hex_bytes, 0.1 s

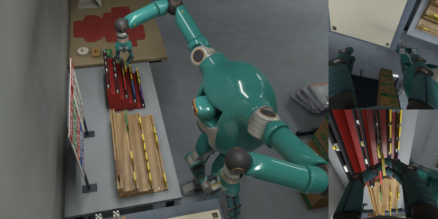R -180 1062 1266, 1 100 0, 98 -1 19, 0, tips 0 -8 145, 12 9 147, -12 10 146. L 229 928 419, 0 100 0, -43 0 91, 126, tips 0 75 145, 12 -74 147, -12 -74 147. Base. Camera 2083, 3 76 65, 100 -4 0

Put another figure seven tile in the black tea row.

8EE7CB82C800800800FFF800800800800800800800800800800800800800800800000800800800800800800800800800800800800
